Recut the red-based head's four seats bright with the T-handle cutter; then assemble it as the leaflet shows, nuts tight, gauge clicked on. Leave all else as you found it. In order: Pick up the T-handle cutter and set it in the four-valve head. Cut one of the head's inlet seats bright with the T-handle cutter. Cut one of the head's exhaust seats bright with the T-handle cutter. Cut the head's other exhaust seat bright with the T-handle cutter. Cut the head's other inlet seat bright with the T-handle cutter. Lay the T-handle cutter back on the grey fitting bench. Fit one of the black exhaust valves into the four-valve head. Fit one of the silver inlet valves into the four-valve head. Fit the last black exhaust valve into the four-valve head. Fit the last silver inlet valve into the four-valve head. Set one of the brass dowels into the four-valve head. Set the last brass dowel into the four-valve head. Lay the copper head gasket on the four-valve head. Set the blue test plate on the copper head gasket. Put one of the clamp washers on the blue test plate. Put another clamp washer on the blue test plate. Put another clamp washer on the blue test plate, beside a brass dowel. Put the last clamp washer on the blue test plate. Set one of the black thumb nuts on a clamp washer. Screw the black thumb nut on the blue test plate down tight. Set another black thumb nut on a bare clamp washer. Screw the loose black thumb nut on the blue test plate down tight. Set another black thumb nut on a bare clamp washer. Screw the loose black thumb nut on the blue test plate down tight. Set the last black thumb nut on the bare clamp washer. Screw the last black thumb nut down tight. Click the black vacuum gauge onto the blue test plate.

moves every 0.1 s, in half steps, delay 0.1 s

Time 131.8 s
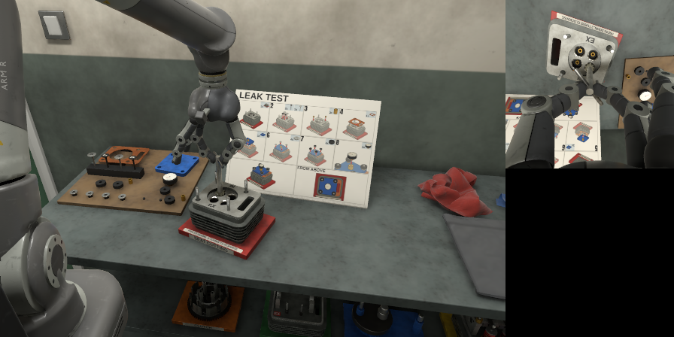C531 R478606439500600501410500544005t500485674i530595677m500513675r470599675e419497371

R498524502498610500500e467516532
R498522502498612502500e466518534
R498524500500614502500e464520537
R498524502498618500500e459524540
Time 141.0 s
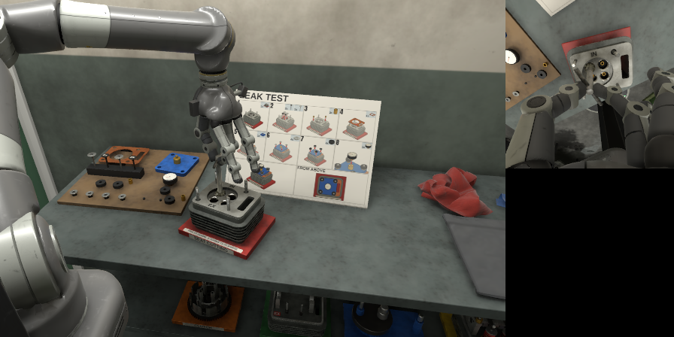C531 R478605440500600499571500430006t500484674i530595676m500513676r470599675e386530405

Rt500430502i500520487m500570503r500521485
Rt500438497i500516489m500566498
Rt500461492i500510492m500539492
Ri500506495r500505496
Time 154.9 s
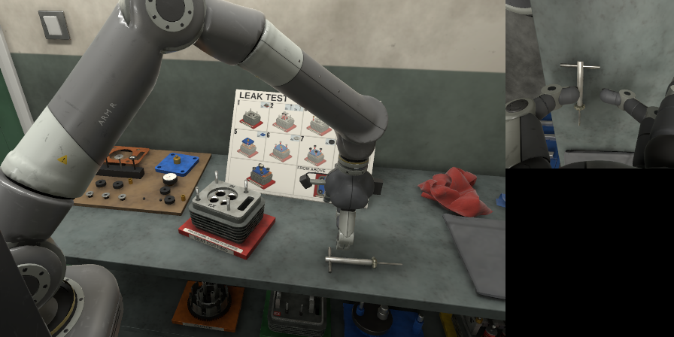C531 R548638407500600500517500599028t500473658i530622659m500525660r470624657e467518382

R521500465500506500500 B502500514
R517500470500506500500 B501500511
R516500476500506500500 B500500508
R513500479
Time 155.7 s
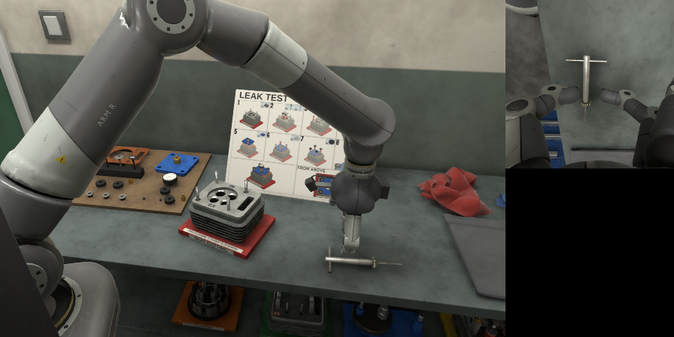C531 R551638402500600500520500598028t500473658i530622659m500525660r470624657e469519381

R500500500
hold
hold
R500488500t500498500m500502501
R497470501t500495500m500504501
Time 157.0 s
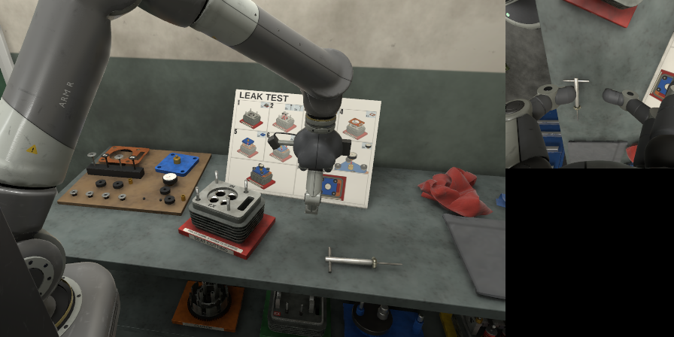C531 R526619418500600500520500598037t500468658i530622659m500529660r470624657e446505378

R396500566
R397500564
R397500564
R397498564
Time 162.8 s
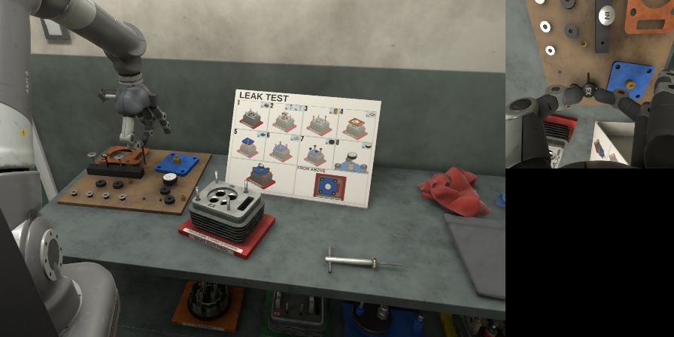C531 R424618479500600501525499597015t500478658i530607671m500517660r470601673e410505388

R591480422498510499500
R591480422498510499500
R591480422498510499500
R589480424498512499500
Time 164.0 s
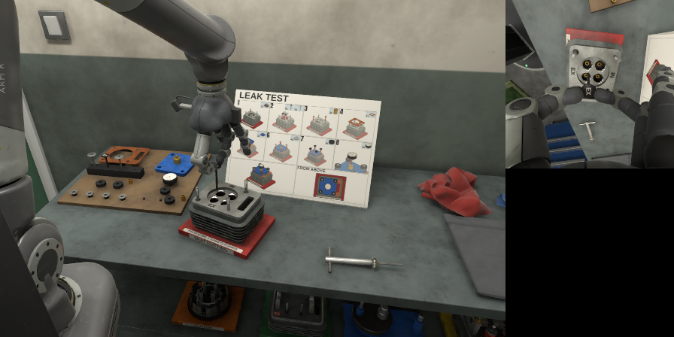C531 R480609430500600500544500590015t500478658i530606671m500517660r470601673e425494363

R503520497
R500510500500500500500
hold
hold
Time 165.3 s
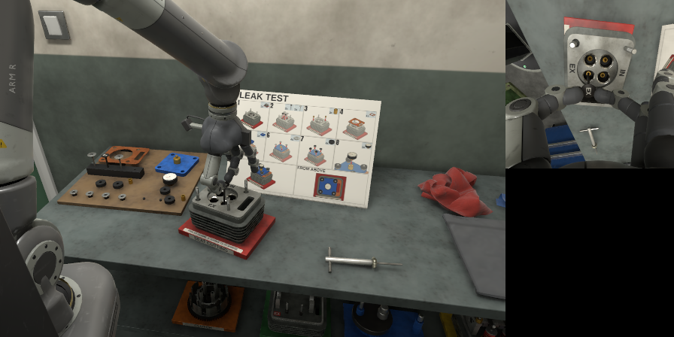C531 R483619429495600503544500590015t500478658i530606671m500517660r470601673e428496368

R487504490514502480500
R474502500499502471500
R478504513482500475500
R495504524471500491500
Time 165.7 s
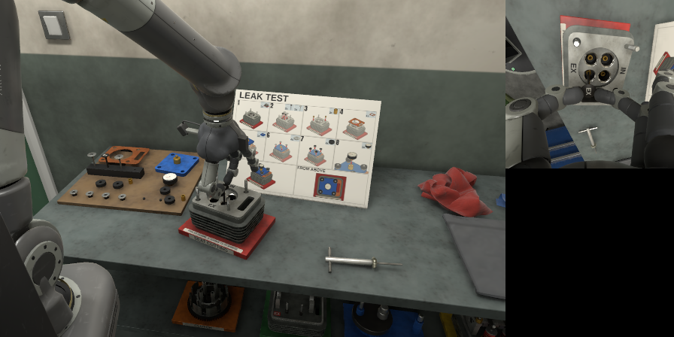C531 R481619428507600507544491589015t500478658i530606672m500517660r470601673e423494363

R506506522469502507500
R518506514482502523500
R522506500498500532500
R519504486516500524500
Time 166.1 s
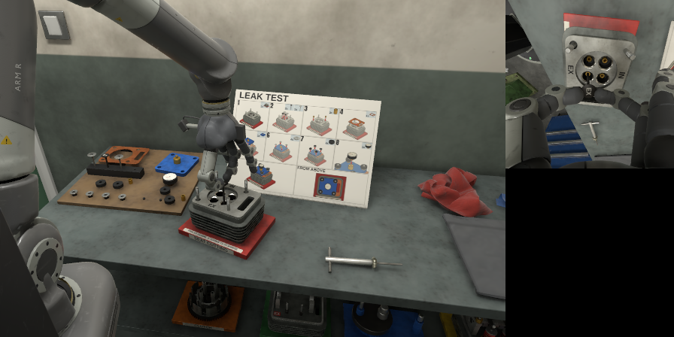C531 R482620431498600491544509589015t500479658i530606672m500517660r470601673e428499376

R507498481528502511500
R492498488516502493500
R487500501497500480500
R488504508494500483500
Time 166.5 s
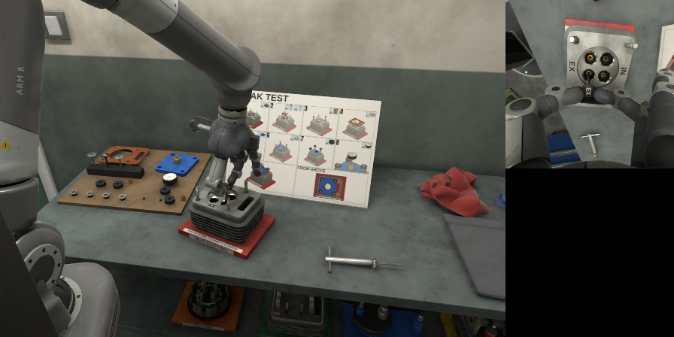C531 R483620428493600503545501589015t500478658i530606672m500516660r470601673e429497369

R495504502
R501502498
hold
hold
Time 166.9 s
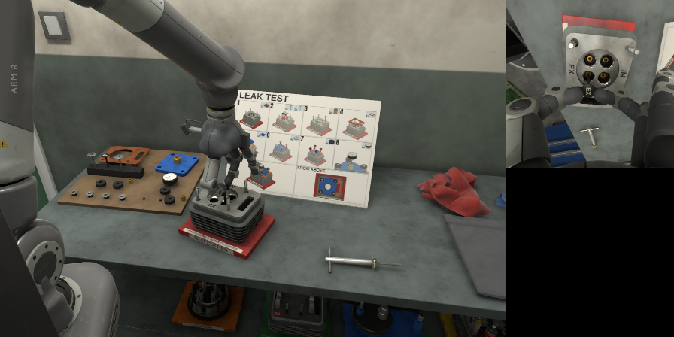C531 R482621429500600501545499589015t500478658i530606672m500516660r470601673e426496369

hold
R502508501
R500518500
R498530499
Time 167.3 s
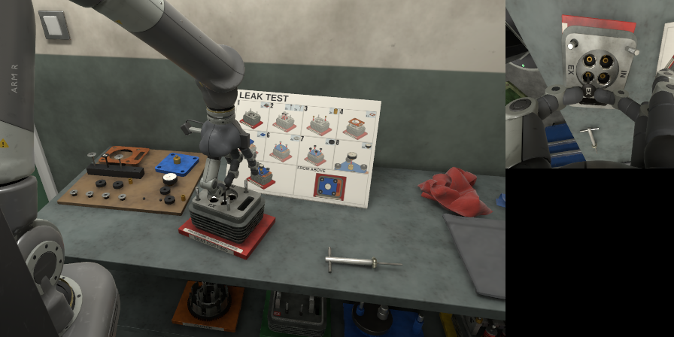C531 R482622429500600500545500590015t500478658i530606672m500516660r470601673e427497370

R498536499
R500530500
R500520500
R500510500
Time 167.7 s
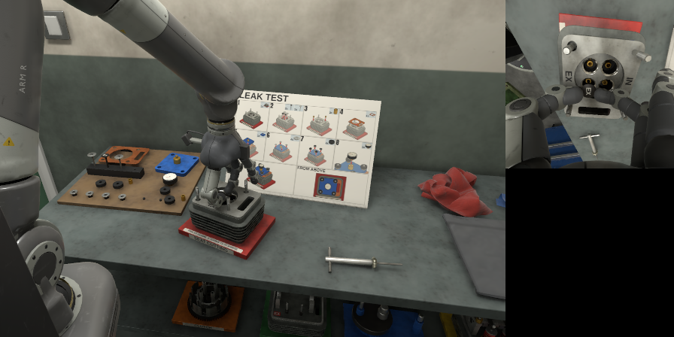C531 R482629429500600500545500589015t500478658i530606672m500516660r470601673e428498374

R500504500
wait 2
Rt500502499i500503498m500498499
Rt500500499i500501500m500499500
Rt500498500m500502500
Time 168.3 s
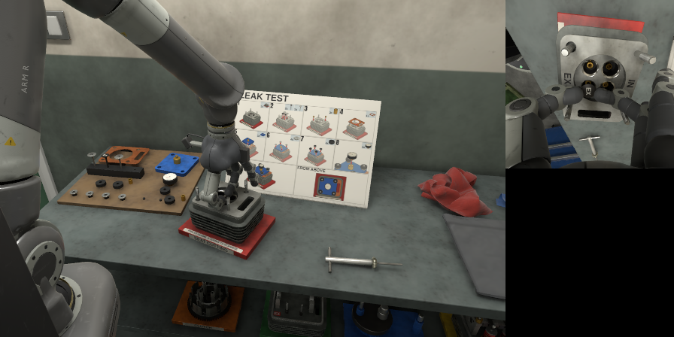C531 R482630429500600500545500589015t500478658i530606672m500516660r470601673e428498374

Rt500497500m500503500
Rt500496500i500499500m500505500
Rt500492500i500505497m500509500r500507496
Rt500491500i500512492m500511500r500514491
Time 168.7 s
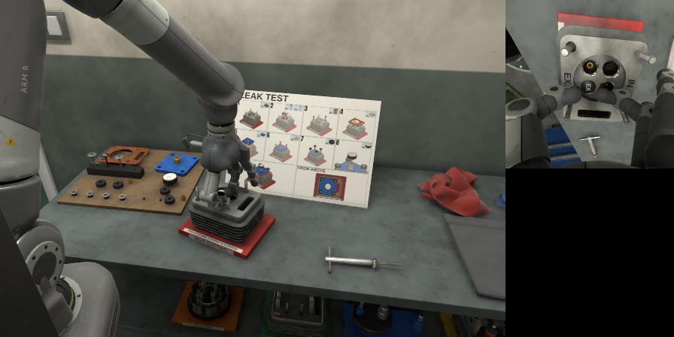C531 R482630429500600500545499589020t500476658i530606671m500519660r470601673e428498374

Rt500493500i500514490r500518488
Ri500508494r500515489
Rt500499500i500505496r500511492
Ri500505495
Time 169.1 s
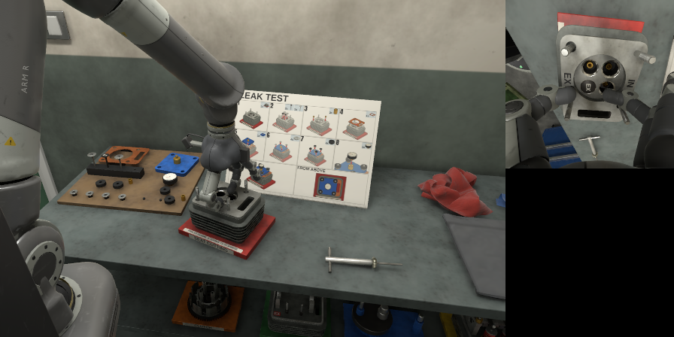C531 R482630429500600500545499589039t500468658i530619662m500530660r470619661e428498374

Ri500505495r500503497
R500494500i500505496r500501499
R500480500
R491462505
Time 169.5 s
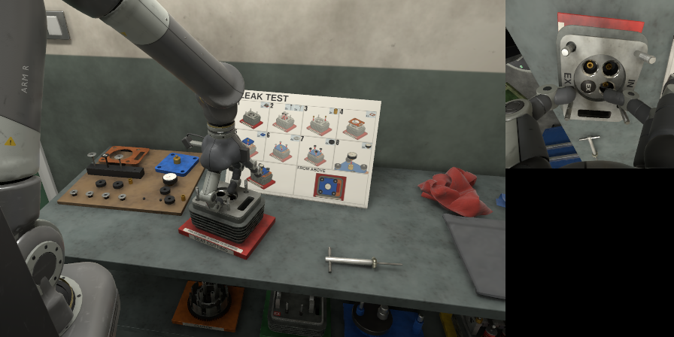C531 R482629429500600500545500589039t500468658i530621660m500530660r470624657e428498373

R479446515
R456446534
R428462555497498501500
R412484568
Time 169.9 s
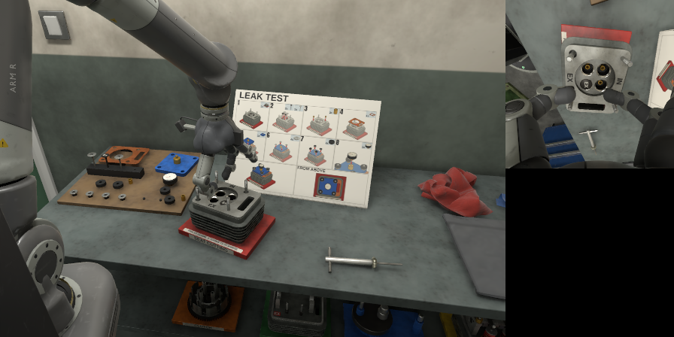C531 R475618434500600501545499589039t500468658i530625657m500530660r470625657e423496368

R406502574500498500500
R403510575
R404514573500498500500
R403514575
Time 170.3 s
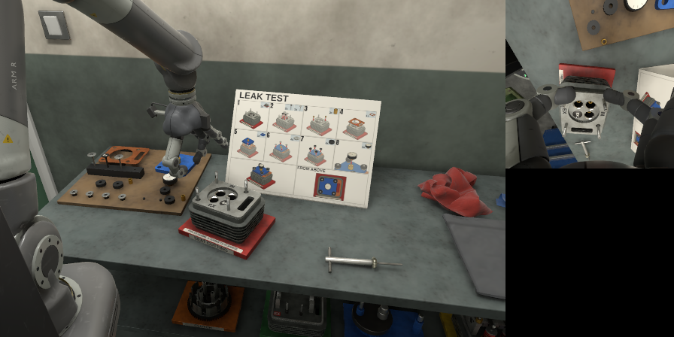C531 R454618451500600500543500590039t500468658i530625657m500530660r470625657e418498375

R404514573502498501500
R404512574502496501500
R404512574
R405514576e459532548
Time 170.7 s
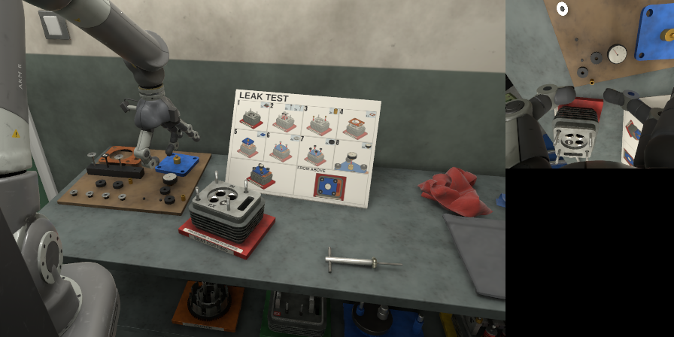C531 R435621465501600500542500591039t500468658i530625657m500530660r470625657e413502383

R406514574501498503500e458536550
R404512574
R406512572502498501500
R413514566
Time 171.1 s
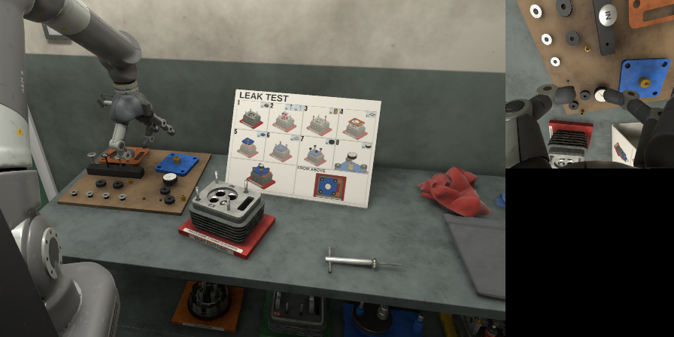C531 R411624483500600499541501591039t500468658i530625657m500530660r470625657e402513397

R423514558
R447514541
R471516523
R489514511
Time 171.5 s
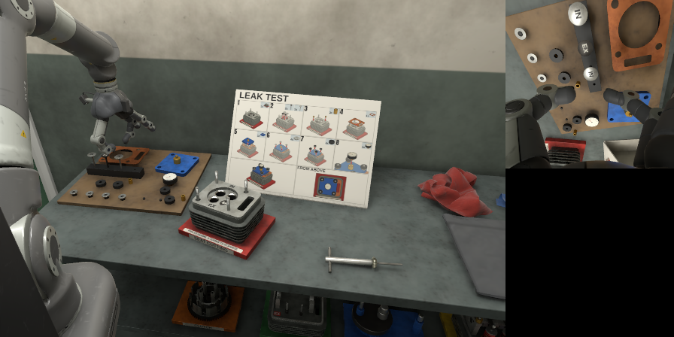C531 R397627494501600499540500592039t500468658i530625657m500530660r470625657e397519403

hold
hold
hold
hold
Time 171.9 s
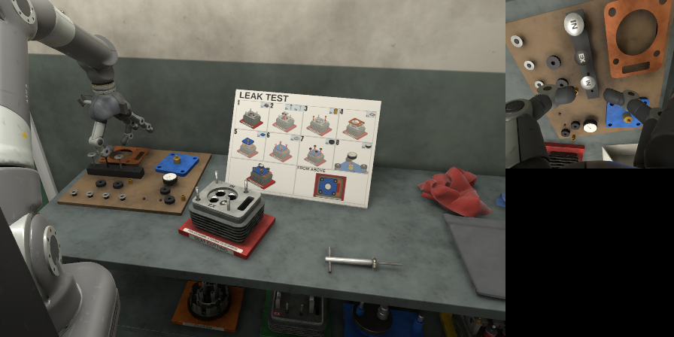C531 R396629495500600500540500592039t500468658i530625657m500530660r470625657e396521404

R502514501
R502530501
R500538500
R500532500
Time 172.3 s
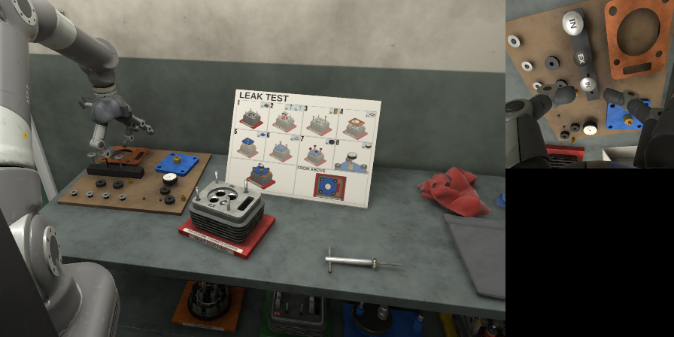C531 R396632495500600500540500592039t500468658i530625657m500530660r470625657e396522405

R501518498
hold
hold
hold
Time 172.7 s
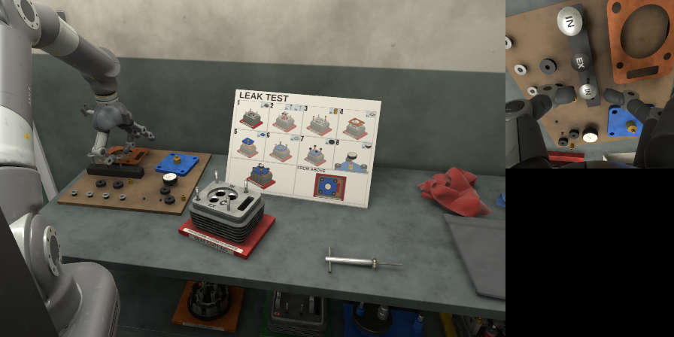C531 R396636495500600500540500592039t500468658i530625657m500530660r470625657e396523407

Rt500505500m500495500
R500500500
Rt500505500m500495500
Rt500503500m500495500
Rt500503500m500495500
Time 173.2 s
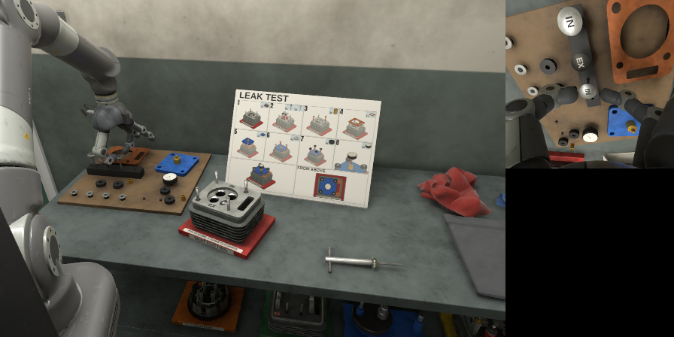C531 R396636495500600500540500592029t500472658i530625657m500525660r470625657e396523407

Rm500495500
Rt500503500m500495500
Rt500504500m500495500
Rt500504500m500495500
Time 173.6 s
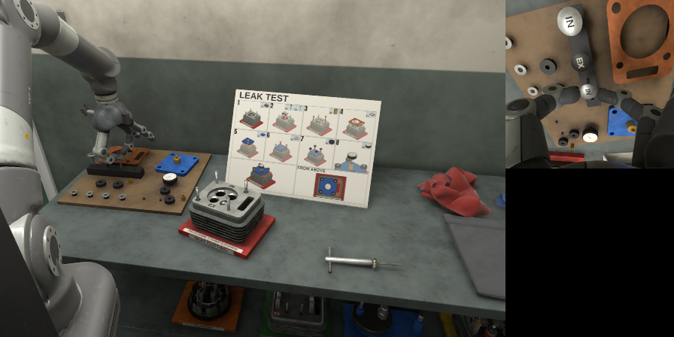C531 R396636495500600500540500592021t500475658i530625657m500519660r470625657e396523407

Rt500500499m500498499
Rt500501498i500496503m500495497r500495504
Rt500501498i500493506r500493506
R500500500t500503499i500493506m500495498r500493506
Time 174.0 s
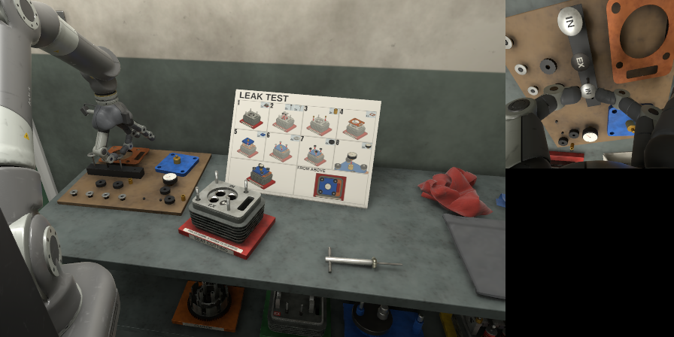C531 R396636495500600500540500592018t500476658i530624658m500517660r470624658e396523407

R500488500i500492506m500496499r500492506
R500474500i500492506r500492506
R505452498i500492506r500492506
R514438491i500492505r500492505
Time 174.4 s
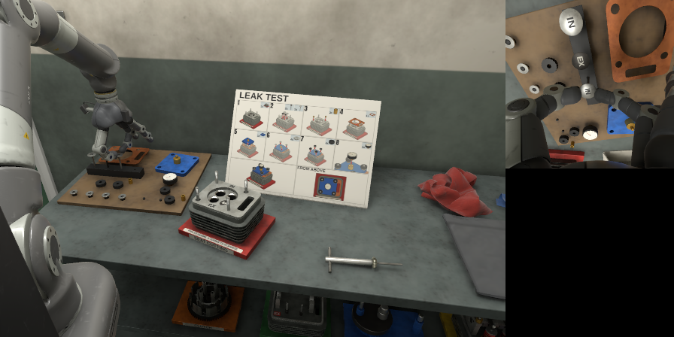C531 R396632495500600500540500592017t500476658i530613666m500517660r470613666e396521405

R541440473i500493504r500492505
R565452455
R586464442i500495503r500494503
R595476435i500495503
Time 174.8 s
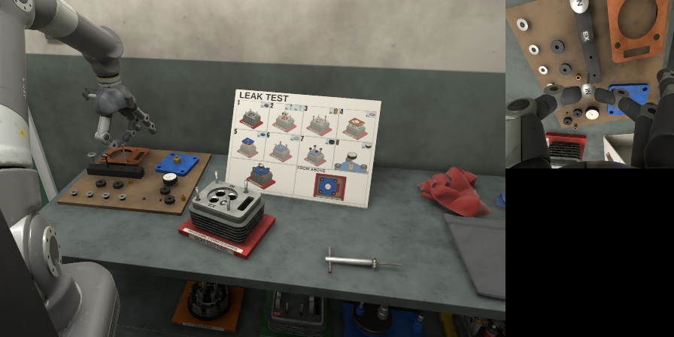C531 R407620488500600501540499592017t500476658i530605671m500517660r470605672e402511395

R600482434
R598484434
R598484434
R598486434
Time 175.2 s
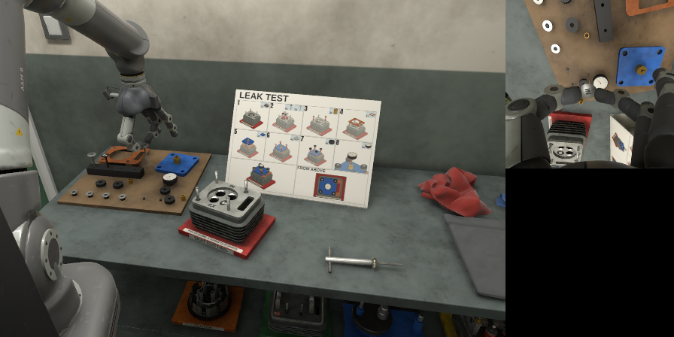C531 R426617475500600501540499592017t500476658i530601674m500517660r470601673e409505387

R598486434
R598484434
R598484434
R598486434
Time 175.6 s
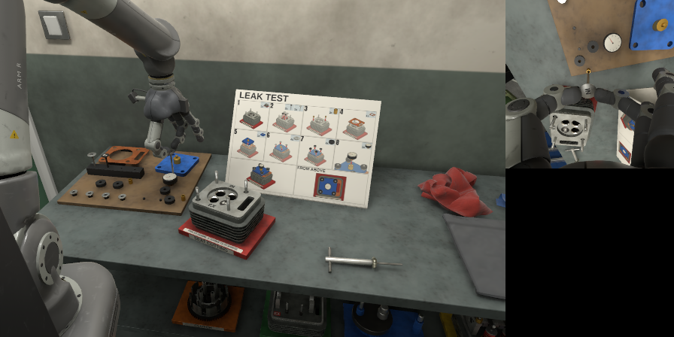C531 R450613459500600501540499592017t500476658i530601674m500517660r470601673e418498376

R597486435
R594486437
R581492444
R565500457
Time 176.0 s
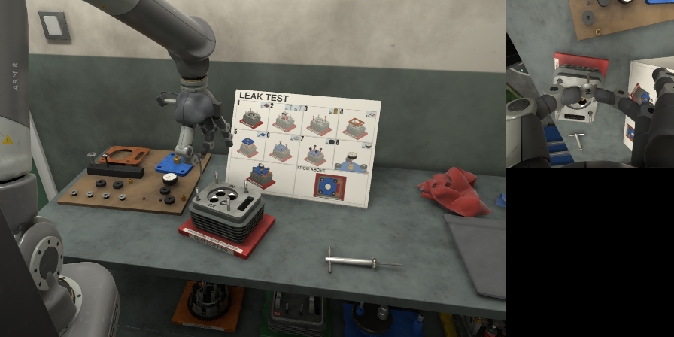C531 R471610445499600501540500592017t500476658i530601674m500517660r470601673e423496370

R538510474
R517516490
R505512498
hold
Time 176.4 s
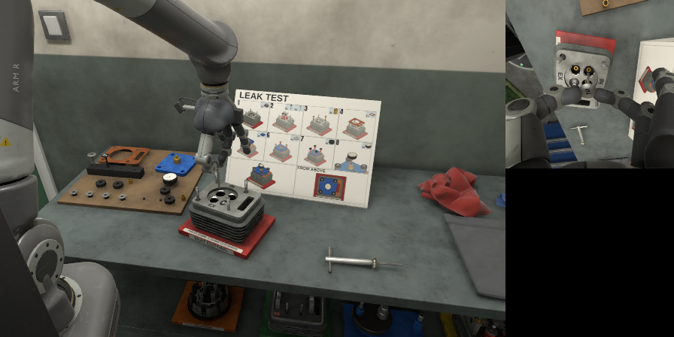C531 R478613440500600500540500592017t500476658i530601674m500517660r470601673e425497371

hold
hold
R499512502
R502526501
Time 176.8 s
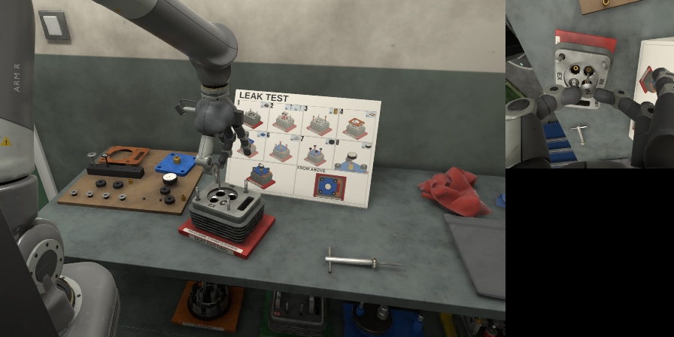C531 R478614440500600500540500592017t500476658i530601674m500517660r470601673e425497371

R502528501
R501524498501500503500
R508518497506500513500
R514512493510500519500
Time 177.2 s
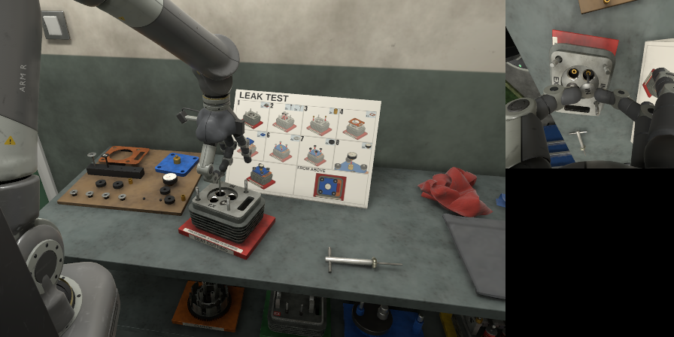C531 R478619440498600501540500592017t500476658i530601674m500517660r470601673e426498374

R504506491516500502500
R486500488516500481500
R475496499501500470500
R480498512483502472500
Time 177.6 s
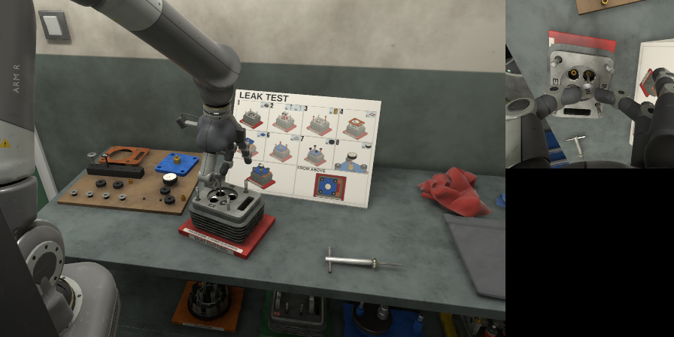C531 R477620438504600509539490591017t500476658i530601674m500516660r470601673e425496368

R495502524472502489500
R506500522469502507500
R518502514480500522500
R523502503498500532500
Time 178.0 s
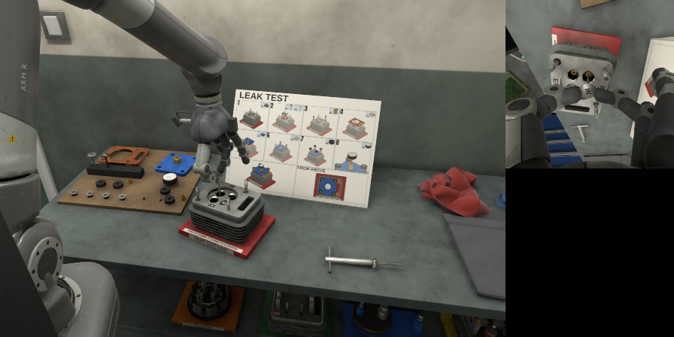C531 R478620442502599490540508591017t500476658i530601674m500517660r470601673e425501380

R519498486518502525500
R508498480528502511500
R492498488516500493500
R484502502499500480500
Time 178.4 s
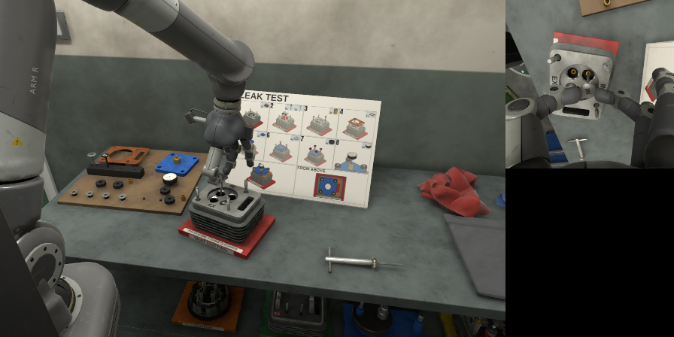C531 R480620439493600503540500592017t500476658i530601674m500517660r470601673e429499375

R486504507493500484500
R497504503
hold
hold
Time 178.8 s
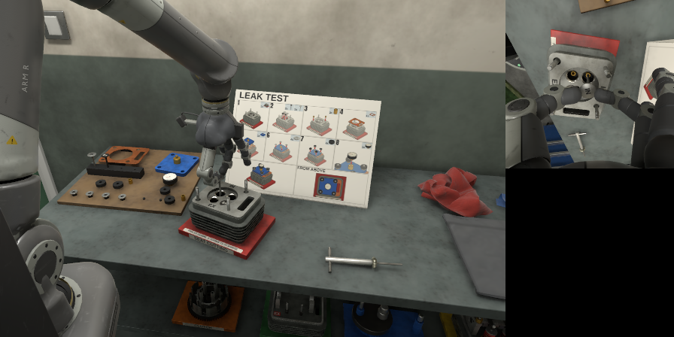C531 R479621440500600500540500592017t500476658i530601674m500517660r470601673e426499375

hold
hold
R501508498
R498518499
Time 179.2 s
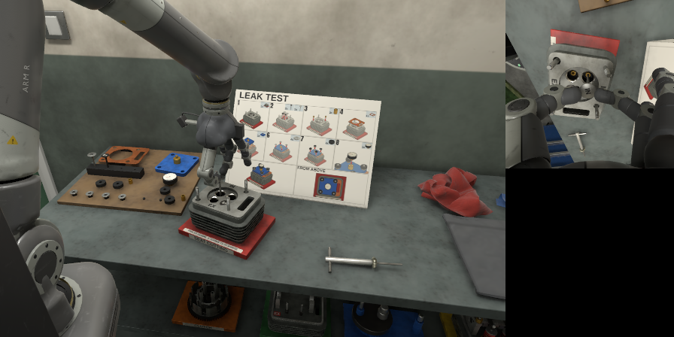C531 R478621440500600500540500592017t500476658i530601674m500517660r470601673e426499375

R498530499
R500536500
R500530500
R498520499
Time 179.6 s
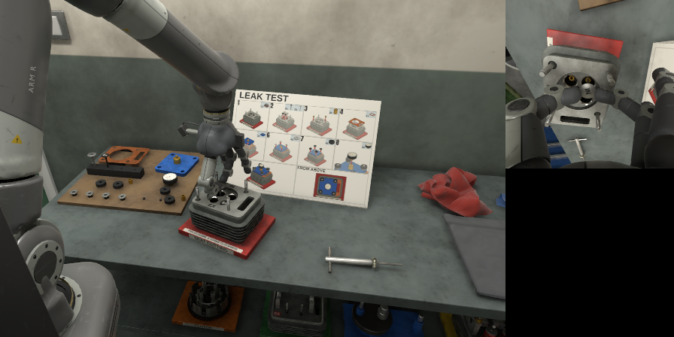C531 R478628440500600500540501592017t500476658i530601674m500517660r470601673e427501379

R498510499
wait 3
Rt500502499m500498499
Rt500499500m500499500
Rt500498500m500502500
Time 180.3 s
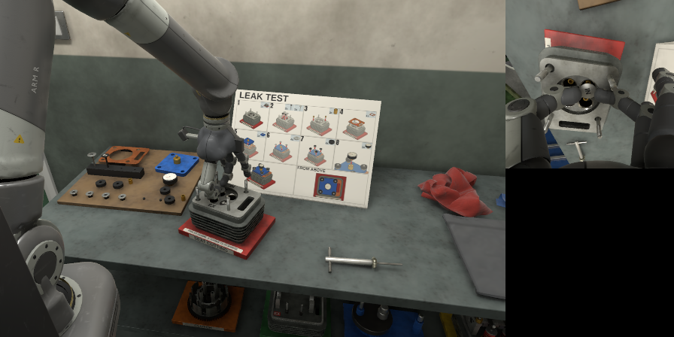C531 R478630440500600500540500592017t500476658i530601674m500517660r470601673e428501379

Rt500497500m500503500
Rt500495500m500505500
Rt500492500i500507496m500510500r500507496
Rt500494500i500515490m500510500r500514491
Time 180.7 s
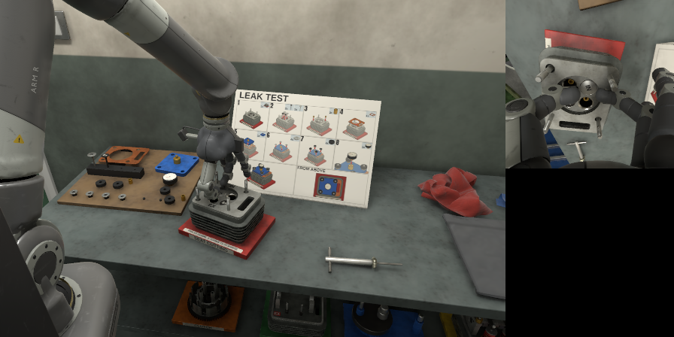C531 R478630440500600500540500592024t500473658i530601674m500520660r470601673e428501379

Ri500516489r500518488
Rt500499500i500516489r500516489
Ri500510492r500511492
Ri500507494
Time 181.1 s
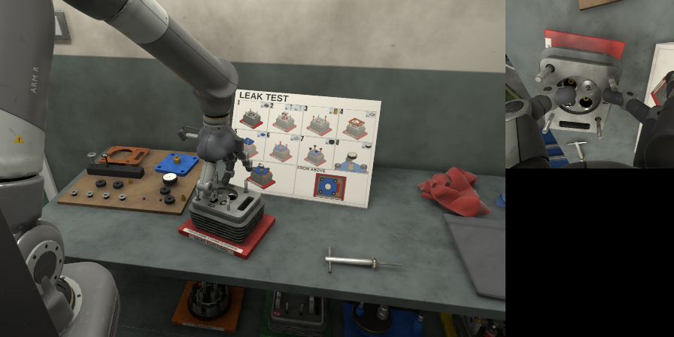C531 R478630440500600500540500592037t500468658i530617663m500529660r470618662e428501379

Rr500502498
R500492500
R500480500r500501499
R500456500i500501499
